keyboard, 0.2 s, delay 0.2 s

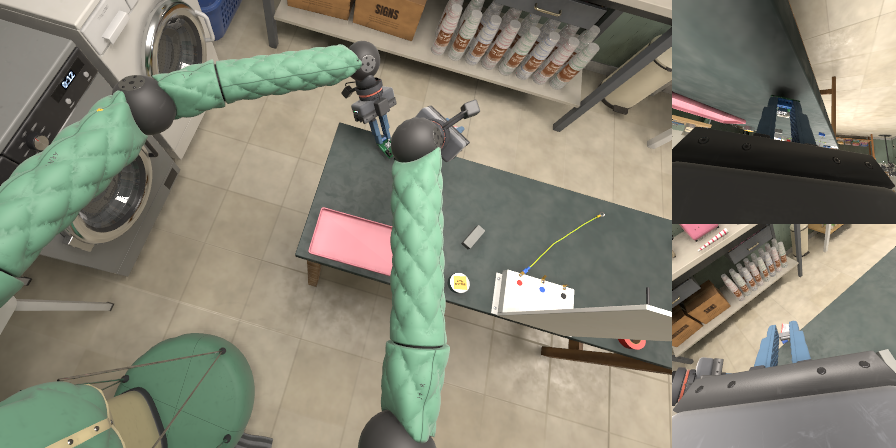R 313 606 420, 64 54 55, 65 0 -76, 16. L 193 788 505, 39 77 -51, 79 0 61, 19. Camera 821, 7 95 29, 100 -8 0

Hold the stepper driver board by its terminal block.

R> a18 f36 s4 e1 x16 L> d6 f6 s14 x19
